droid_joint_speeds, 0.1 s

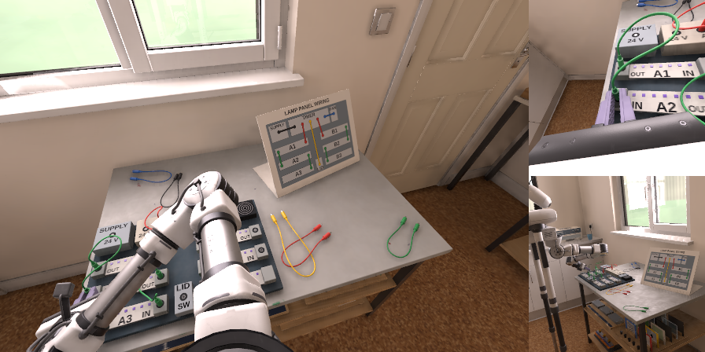R joints 7 83 -116 131 17 -101 116, 578 325 54, 79 21 -57, 25 -97 -1, 11. Torso joints 596. Base. Camera 249 -23 662, 70 -20 -69, -28 -96 0

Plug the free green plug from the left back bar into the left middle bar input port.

[0.00, 0.00, 0.00, 0.00, 0.00, 0.00, 0.00, 0.77, 0.000, 0.000, 0.000, 0.00]
